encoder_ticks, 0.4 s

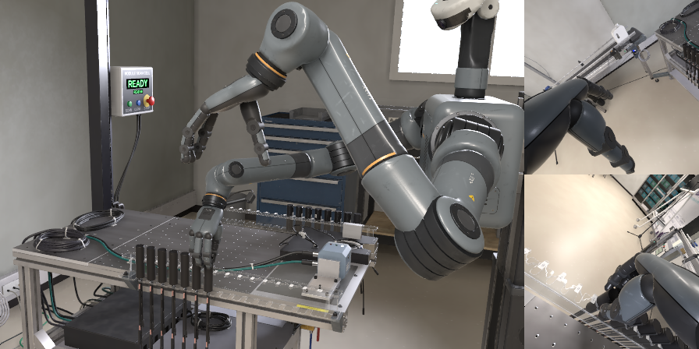R joints 54 31 -53 71 86 -61 -47, 632 -31 55, 0 0 -100, 13 99 0, 20, tips 16 27 124, 25 64 125, 6 63 125, -13 40 67. L joints 14 69 29 128 75 -105 30, 461 393 414, 0 0 -100, -100 0 0, 96, tips 17 13 122, 29 -106 123, 6 -107 125, -18 -107 121. Torso joints 712. Base. Camera 224 1211 570, 21 -95 -21, -97 -22 3
2666,2399,1449,2860,3031,1353,1519,20,16,27,124,25,64,125,6,63,125,-13,40,67,2204,2835,2374,3499,2899,854,2385,96,17,13,122,29,-106,123,6,-107,125,-18,-107,121,712,0,0,2048

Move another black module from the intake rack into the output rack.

2683,2374,1443,2846,3020,1353,1537,2,21,60,110,24,46,118,6,47,117,-13,40,62,2203,2835,2377,3500,2900,853,2385,96,17,13,122,29,-106,123,6,-107,125,-18,-107,121,712,0,0,2048
